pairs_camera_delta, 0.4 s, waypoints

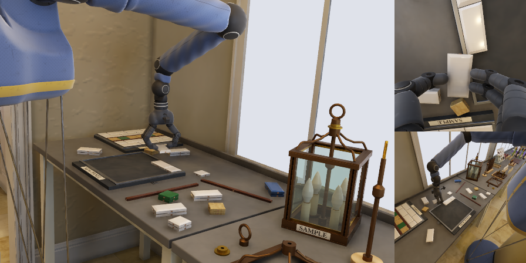R -157 73 1856, -1 97 24, -93 8 -35, 42, tips 0 -35 159, 15 29 160, -15 29 160. Base. Camera 553, 6 -97 -22

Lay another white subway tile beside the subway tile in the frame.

position x=-49 y=+18 z=-16 rotation rx=+1.1 ry=-14.4 rz=-3.8 grip=-15 thumb thumb_x=+0 thumb_y=+7 thumb_z=-2 index index_x=+0 index_y=-6 index_z=-2 middle middle_x=+0 middle_y=-5 middle_z=-2 | base forward=+0 left=+0 turn_left=+0.0
